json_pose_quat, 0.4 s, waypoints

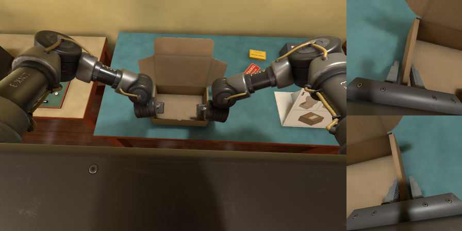R 458 -142 29, 46 -1 -89, -1 -100 0, 28. L 463 106 30, 46 -1 -89, -2 -100 0, 28. Base. Camera 104 2 746, 40 1 -91, 3 -100 0
{"right": {"position": [0.458, -0.142, 0.029], "rotation": [0.002, 0.971, -0.005, 0.238], "gripper": 0.028}, "left": {"position": [0.463, 0.106, 0.030], "rotation": [0.004, 0.972, -0.008, 0.236], "gripper": 0.028}, "base": [0.000, 0.000, 0.000]}

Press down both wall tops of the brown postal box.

{"right": {"position": [0.471, -0.144, 0.044], "rotation": [0.015, 0.966, -0.002, 0.259]}, "left": {"position": [0.476, 0.108, 0.044], "rotation": [-0.010, 0.966, -0.011, 0.259]}}
